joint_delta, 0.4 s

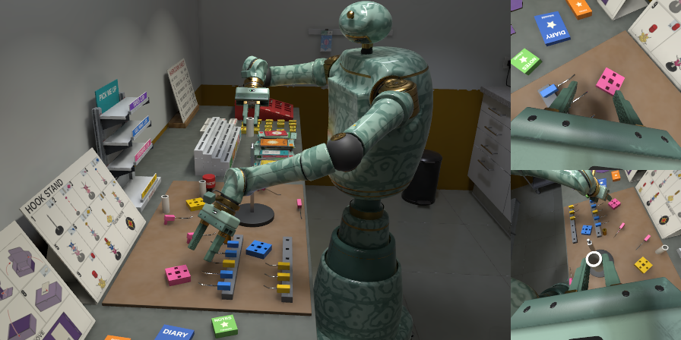R joints 83 38 -68 119 -117 74 -15, 442 -10 1121, 20 67 -72, 96 -29 1, 24. L joints 80 43 -99 74 58 -65 -80, 649 381 894, 56 32 -77, 47 -88 -2, 67. Torso joints 358. Base. Camera 714 1417 1549, -18 -91 -38, -98 20 0

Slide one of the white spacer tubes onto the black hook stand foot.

R507503513514520505494476 L463499481442371749331500 B500500500
